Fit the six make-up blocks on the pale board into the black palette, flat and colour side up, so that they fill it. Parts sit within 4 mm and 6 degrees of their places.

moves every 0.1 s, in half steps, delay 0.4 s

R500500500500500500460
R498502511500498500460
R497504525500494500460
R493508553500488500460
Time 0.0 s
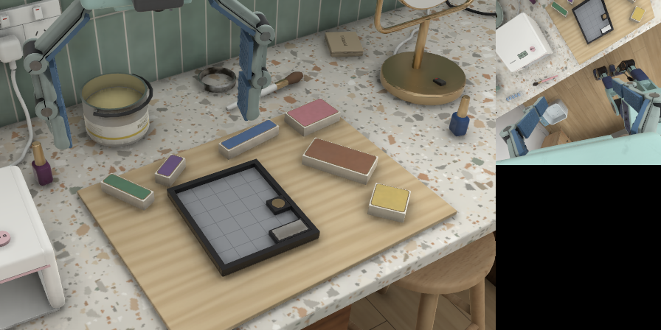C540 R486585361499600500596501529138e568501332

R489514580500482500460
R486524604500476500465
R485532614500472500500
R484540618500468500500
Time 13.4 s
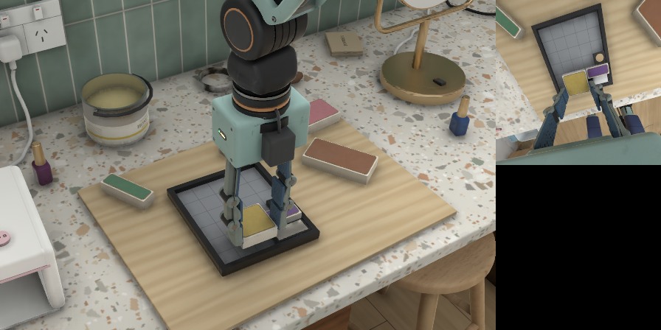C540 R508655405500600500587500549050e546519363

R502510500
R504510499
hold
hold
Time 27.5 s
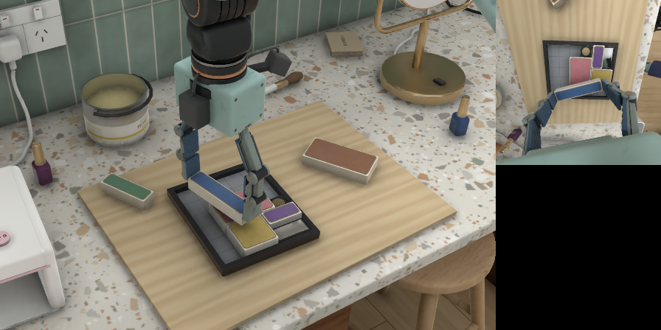C540 R495653415500600501565501424102e531526357

R500510500
hold
R500502500
hold
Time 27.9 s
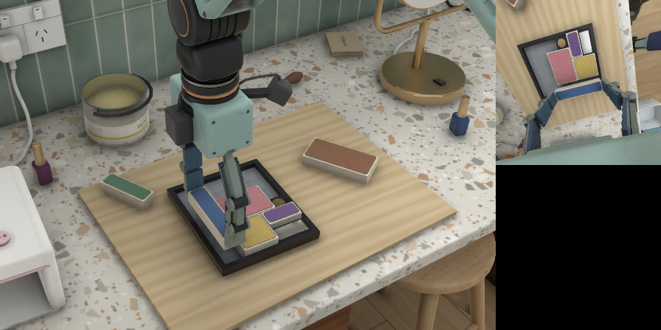C540 R494655409500600501550500413102e530527354

R500500500
hold
hold
hold
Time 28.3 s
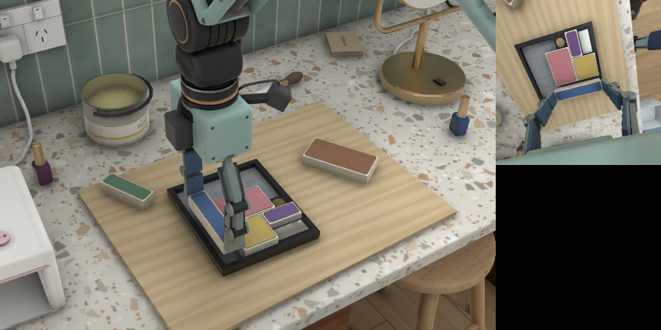C540 R494656409500600501550500414102e529527355

R502500500500502502500
R502502500
R502506500
R500510500
R502512502
R502510502
R502510500498500500500
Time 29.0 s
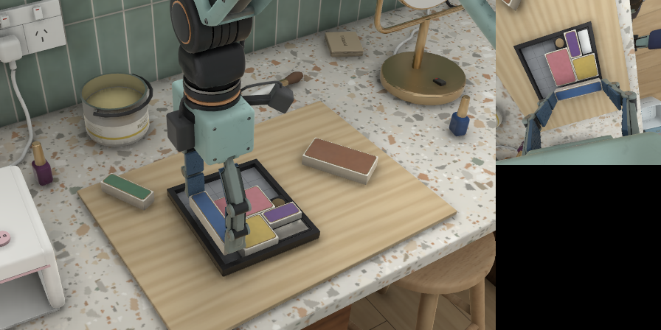C540 R494656409499600501550501413102e530527355

R500512500
R500512500
R502510498
R502506498
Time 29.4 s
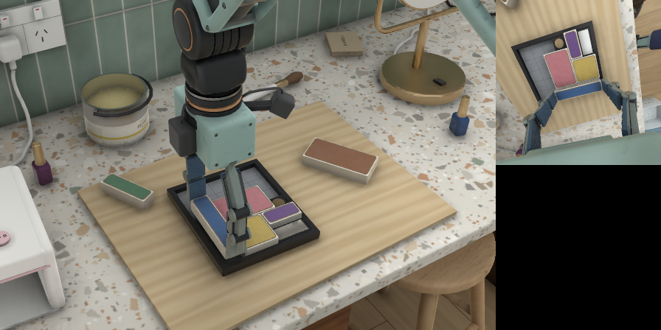C540 R494658409499600501550501413102e529528356

hold
R500500500
hold
R500500500500500500510
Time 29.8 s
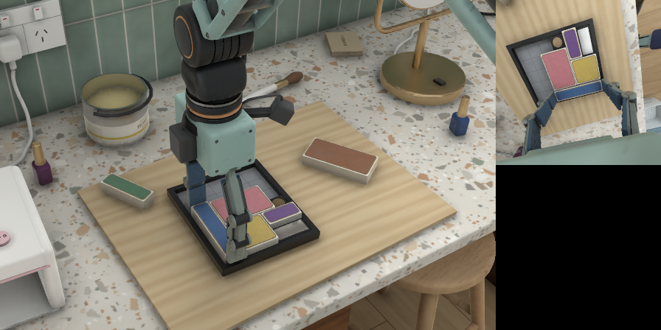C540 R494661409499600500550500413102e528529357

R500500500500500500508
hold
hold
hold
R500492500
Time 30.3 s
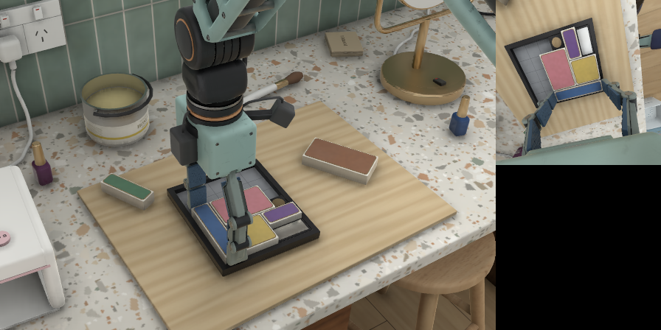C540 R494661409499600500550500413105e528529357

R502480500500500500508
R510476508500496500500
R521480520500492500500
R544488541500484500500
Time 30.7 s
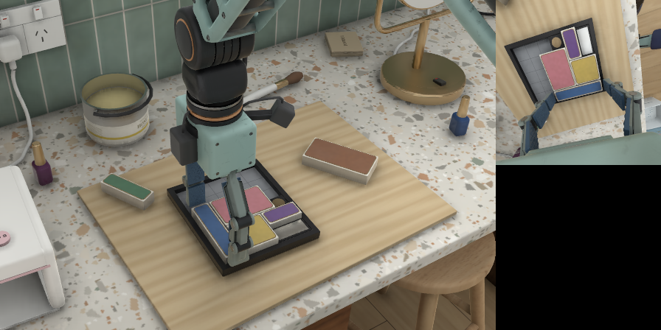C540 R494660409499600500550500413110e529529356

R567494561500474500500
R582500574500468500500
R585500579500466500500
R588500583500466500500
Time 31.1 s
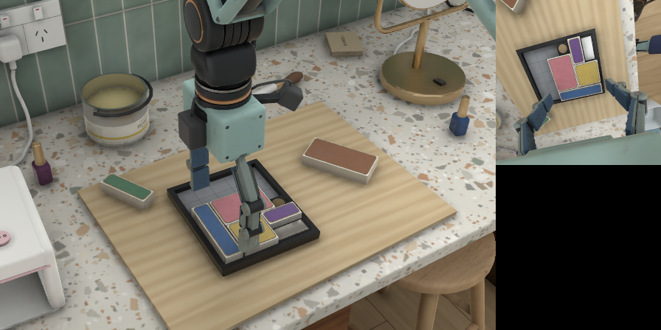C540 R502656416499600500558501418118e533526358

R588502581500466500500
R585504577500468500500
R580506574500470502500
R567512563502474500500
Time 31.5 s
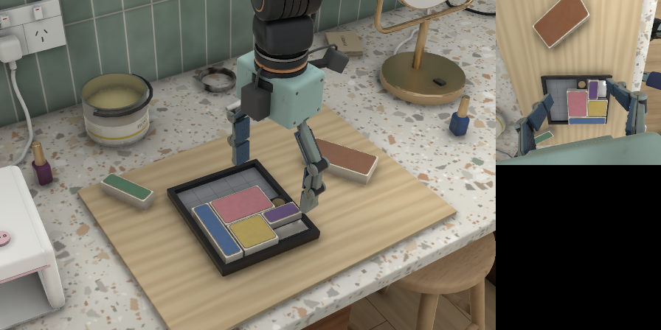C540 R518656431499600500575501433118e542526371

R547516543502482500500
R527512527502490500500
R513506511
R502502502500498500500
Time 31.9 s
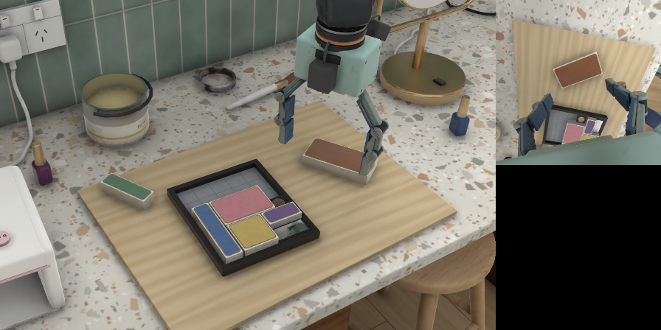C540 R537658448499600500589501453118e552530383

hold
hold
hold
hold
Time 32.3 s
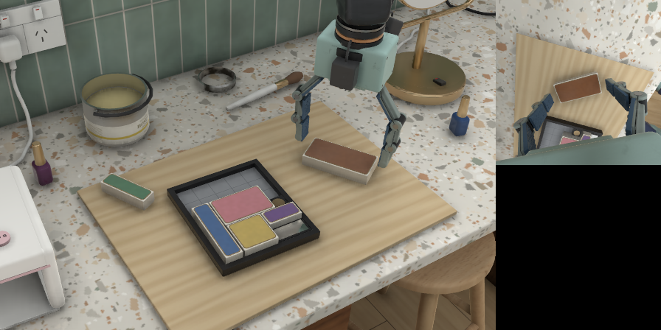C540 R539659450499600500590501457118e554532386

R499508504502500500500
R499514506
R498514502
R500512500500500500479
R500508500
R500506500
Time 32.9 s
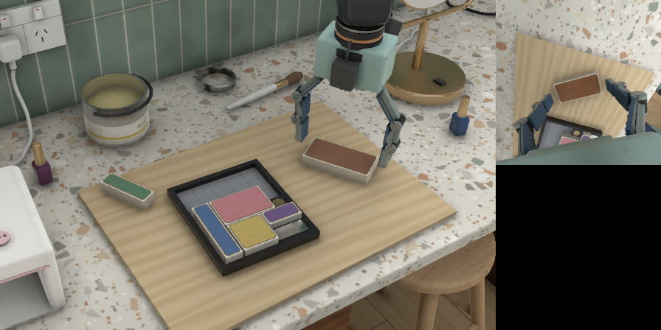C540 R539661451499600501590501457118e554533386

R500502500
hold
hold
R500482500500500500493
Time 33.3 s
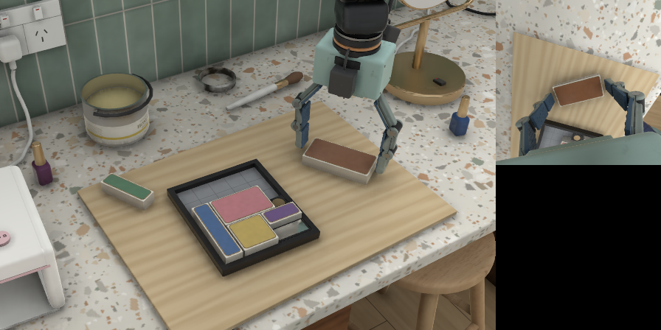C540 R539663451499600501590501457102e553534387

R500462500500500500504
R496454499500498500500
R488462494500492500500
R464476486500478500500
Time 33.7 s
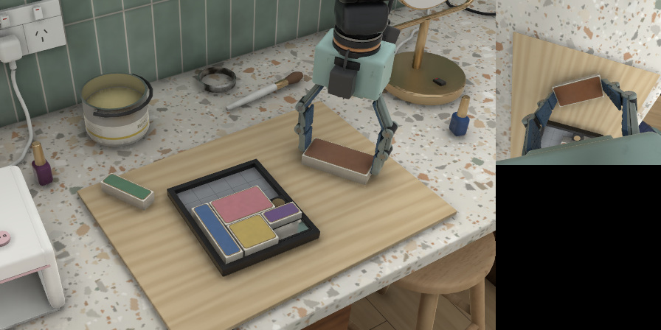C540 R539662451499600501590501457102e554533386

R439488475500464498500
R414494466500450498500
R401498459500440500500
R398500455500436500500
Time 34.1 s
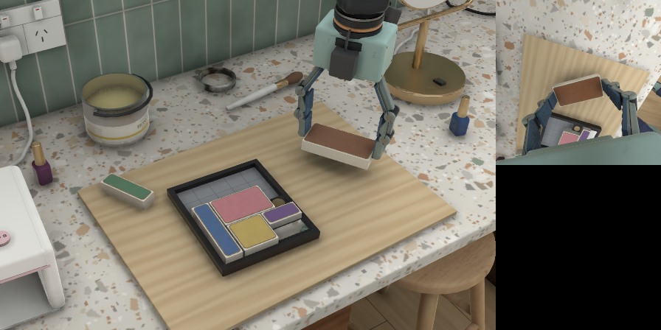C540 R537654450499600501592501461102e554529382

R395500454500436502500
R400500457500440502500
R414500464500448500500
R433502474500460500500
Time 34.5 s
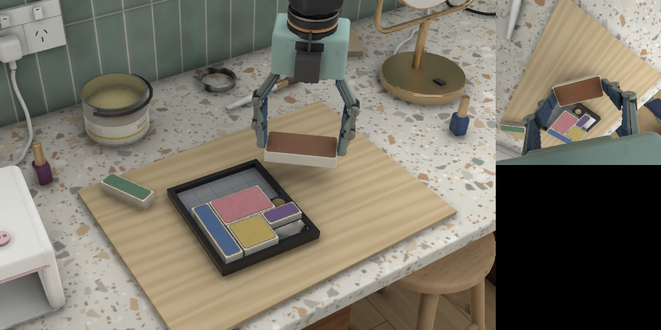C540 R516653441500600501600500506102e548529379

R457506483500474500500
R479510490498488502500
R493512495498496502500
R500510500
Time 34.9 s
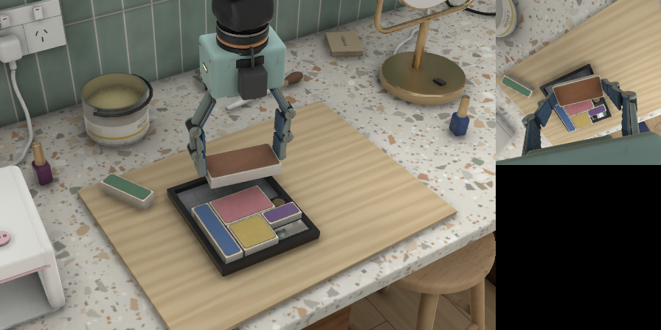C540 R498653433500600501591499542102e541532377

hold
hold
hold
hold
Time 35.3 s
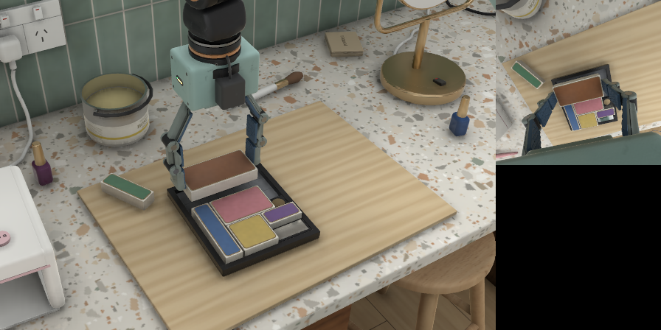C540 R494655432499600501587500550102e540534378

R500500500
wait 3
R498502500
R498506500500500498500
R498508500
R500510498
R502510498
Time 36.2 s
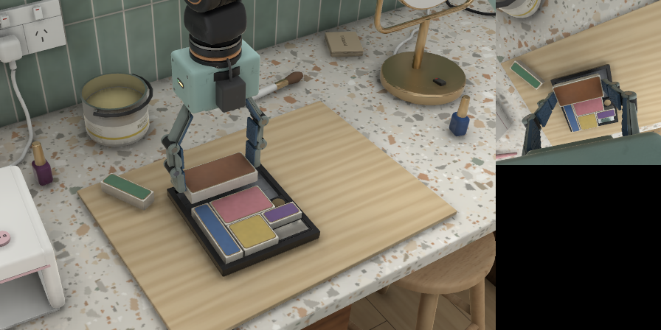C540 R493656432499600501587500550102e540534378

R502512498
R500512500
R500510500
R498510500
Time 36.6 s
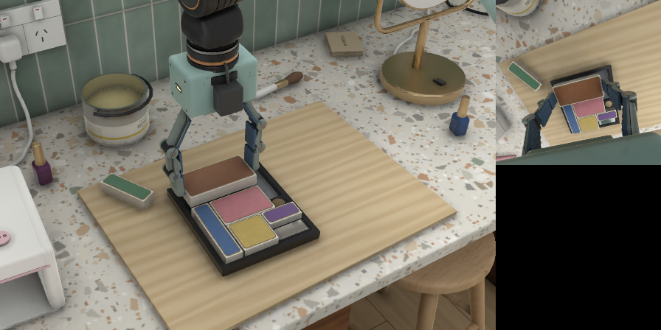C540 R493658432500600500587500550102e539535378

R498510498
hold
hold
hold
